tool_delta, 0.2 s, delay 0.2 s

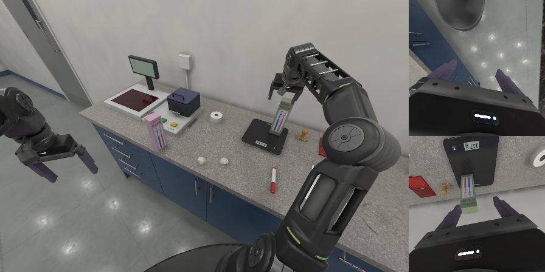R 361 399 663, 22 86 46, -91 1 42, 90. L -424 451 292, 0 100 0, -96 0 -26, 110. Camera 669, 0 70 72, 100 0 0

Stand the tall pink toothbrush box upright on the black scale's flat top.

R549584473487500478508 L500500500500500500500
